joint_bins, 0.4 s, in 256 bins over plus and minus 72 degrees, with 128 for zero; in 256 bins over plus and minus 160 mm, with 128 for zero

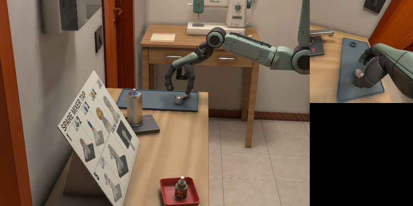R joints -7 -7 112 0 -66 20, 536 87 72, 3 21 -98, 99 -16 0, 63, tips 20 15 148, 31 97 150, 8 97 150, -13 48 80. Torso joints 785. Base. Camera -116 1730 790, 38 -83 -41, -91 -42 0

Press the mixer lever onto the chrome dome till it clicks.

128 128 127 128 129 128 135 128 130 128 128 126 128 128 126 128 128 128 128 128 128 128 128
